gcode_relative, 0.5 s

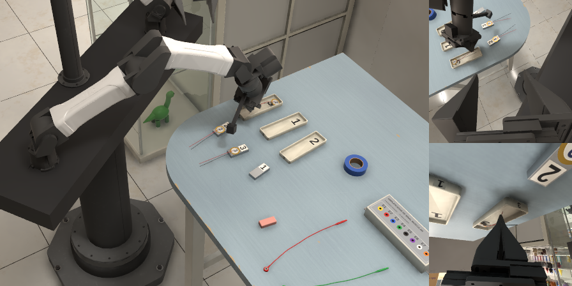R 441 150 27, 3 58 -81, -99 10 3, 0. L 243 215 230, 41 -56 -72, -82 -57 -2, 75. Camera 797 -1062 1225, -24 64 -73, 92 40 4

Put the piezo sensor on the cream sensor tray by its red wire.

T1 G91 G1 X-0.4 Y-0.2 Z-2.3 A-0.2 B0.1 C0.0 S0.0
